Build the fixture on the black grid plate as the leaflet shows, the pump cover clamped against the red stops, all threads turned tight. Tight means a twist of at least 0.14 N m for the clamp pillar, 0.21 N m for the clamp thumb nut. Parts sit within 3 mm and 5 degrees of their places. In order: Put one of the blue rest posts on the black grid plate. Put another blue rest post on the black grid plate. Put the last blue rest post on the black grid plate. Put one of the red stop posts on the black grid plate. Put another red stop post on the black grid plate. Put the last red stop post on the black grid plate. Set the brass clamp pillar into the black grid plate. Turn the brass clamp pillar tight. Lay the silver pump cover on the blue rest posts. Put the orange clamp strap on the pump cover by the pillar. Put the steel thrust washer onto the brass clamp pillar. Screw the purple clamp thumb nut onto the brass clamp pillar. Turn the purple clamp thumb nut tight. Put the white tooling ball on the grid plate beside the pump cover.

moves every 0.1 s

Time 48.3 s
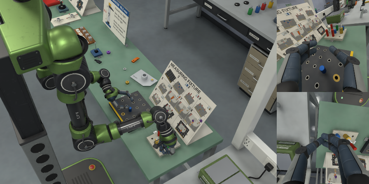C547 R536805438500600500433500574000t500495645i512504646m488504646e442754424 L488811523588523458452539422032t500525646i512476647m488476646e383754517

L500502487521517492500
L500502487520517492500
L500502488520518492500
L499502489520518492500
L498503489520518493500
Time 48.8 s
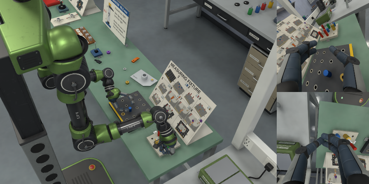C547 R536805438500600500433500574000t500495645i512504646m488504646e442754424 L488812518579527445443563448032t500525646i512476647m488476646e384754518

L498503490519518493500
L497503491519519493500
L497503492519519492500
L497502492518519492500
L497502493518519492500
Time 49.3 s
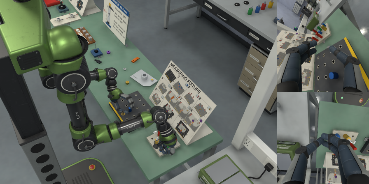C547 R536805438500600500433500574000t500495645i512504646m488504646e442754424 L487814514567535435441578481032t500525646i512476647m488476646e385754519

L497502494518519493500
L497502495518520493500
L497502496518520493500
L497502497518520494500
L497502498518520494500
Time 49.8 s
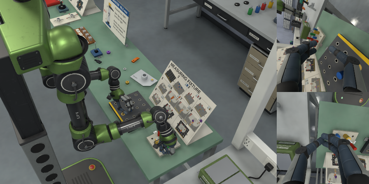C547 R536805438500600500433500574000t500495645i512504646m488504646e442754424 L486815512553546429448584515032t500525646i512476647m488476646e387754520

L497502500518520494500
L497501501518520494500
L498500502518520494500
L498499502518520495500
L498499503518520495500
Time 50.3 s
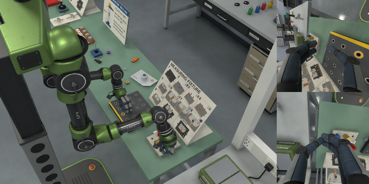C547 R536805438500600500433500574000t500495645i512504646m488504646e442754424 L485816513538560429463580547032t500525646i512476647m488476646e388754520

L498499504518520496500
L498498506517520496500
L499497507517520496500
L500496508517520496500
L500495508518519497500
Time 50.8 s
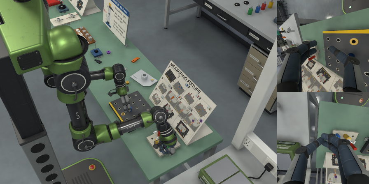C547 R536805438500600500433500574000t500495645i512504646m488504646e442754424 L484816515525572435481569570032t500525646i512476647m488476646e390754521

L501494509518519497500
L501493510518519497500
L502492511518519497500
L502490511518519498500
L503489511518518498500
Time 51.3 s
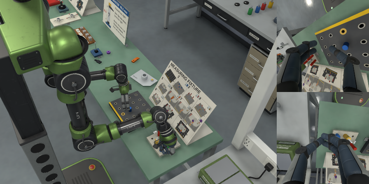C547 R536805438500600500433500574000t500495645i512504646m488504646e442754424 L485814519512587451506548587032t500525646i512476647m488476646e391754521

L503488512519518499500
L503487512519517499500
L504484513519517499500
L504483513519517500500
L505481513519516500500
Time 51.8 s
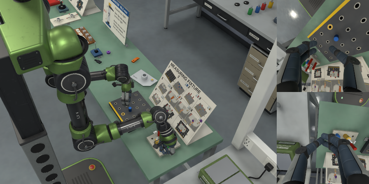C547 R536805438500600500433500574000t500495645i512504646m488504646e442754424 L486809524504595470525528593032t500525646i512476647m488476646e393754520

L505481513519516500500
L505481512517514500500
L505481510516513500500
L504484509513510500500
L503487506510507500500
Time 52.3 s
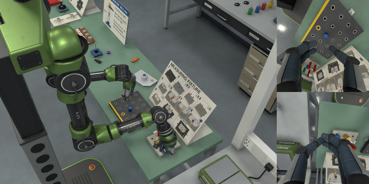C547 R536805438500600500433500574000t500495645i512504646m488504646e442754424 L488802530500600495545505589032t500525646i512476647m488476646e394754520

L501492504506504500500
hold
hold
hold
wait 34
R499497504500496500500 L498487502
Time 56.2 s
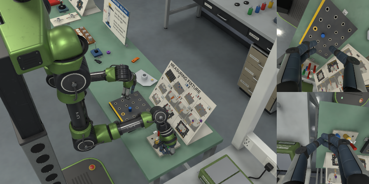C547 R536805438500600500433500574000t500495645i512504646m488504646e442754424 L489800531500600500548500588032t500525646i512476647m488476646e395754520

R498496509500492500500t500497500i500502500m500502500 L496476505500499500500
R497501518500483500500t500490500i500509500m500509500 L494470508500494500500
R496509525500476500500t500486500i500513500m500514500 L491473510500486500500
R495515531500472500500i500512500 L489478513501475499500
R495519534500471500500 L488482516501466496500
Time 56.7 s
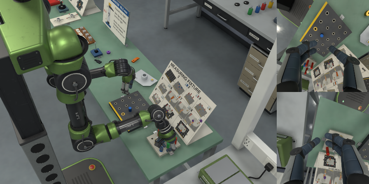C547 R535807445500600500419500558015t500483645i512515646m488515646e441754424 L487791534500600500537500593032t500525646i512476647m488476646e396754520

R495522537500470499500 L486485518501460492500
R495524538500470499500 L484487520501458486500
R496521532501472499500 L482490521501458481500
R496517524501476500500 L481491522501459477500
R497512515501482500500 L482492522500460475500
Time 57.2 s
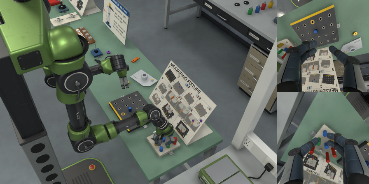C547 R534815458500600500403500524021t500481645i512518646m488518646e440754423 L481786541518598505484498599032t500525646i512476647m488476646e391754520

R498509509501487500500 L482492521498461474500
L482492522496461474500
R499503502500496500500 L482492522494461474500
L481492523492461475500
R499500500 L481492524490461476500
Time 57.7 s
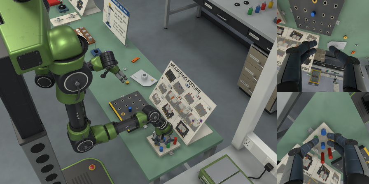C547 R534818460500600500401500512021t500481645i512518646m488518646e440754423 L475783550545588516439517577032t500525646i512476647m488476646e378753519

L481491524487460477500
L481491524485460478500
L480491525483461479500
L481491525481461480500
L480491526480461481500
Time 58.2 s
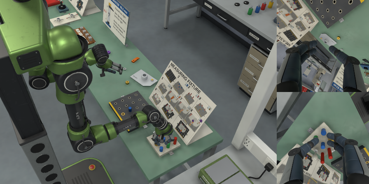C547 R534818460500600500401500512021t500481645i512518646m488518646e440754423 L469780559557578527420546537032t500525646i512476647m488476646e371752515

L481491526480461481500
L481490526480461482500
L480490526480461483500
L480490526480461483500
L480490526480460484500
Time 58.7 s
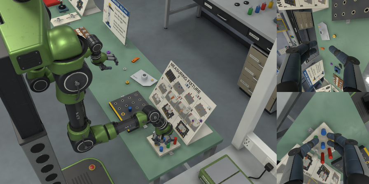C547 R534818460500600500401500512021t500481645i512518646m488518646e440754423 L462776570558571539432569475032t500525646i512476647m488476646e372752510

L481490526480460484500
L481489526480460484500
L481489526480460483500
L481490527480461482500
L481490527480461482500
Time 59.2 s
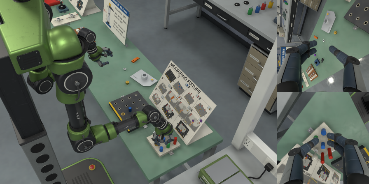C547 R534818460500600500401500512021t500481645i512518646m488518646e440754423 L455773581551571549474567430032t500525646i512476647m488476646e376752507

L481490527479461482500
L481489526478462482500
L482489526478462483500
L482490526477462483500
L482490526477462484500
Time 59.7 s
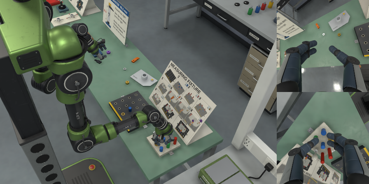C547 R534818460500600500401500512021t500481645i512518646m488518646e440754423 L448769591542575552529543415032t500525646i512476647m488476646e382753507

L482490526476462486500
L483489525475462488500
L483489525474462491500
L484490524473462494500
L484490525472462497500
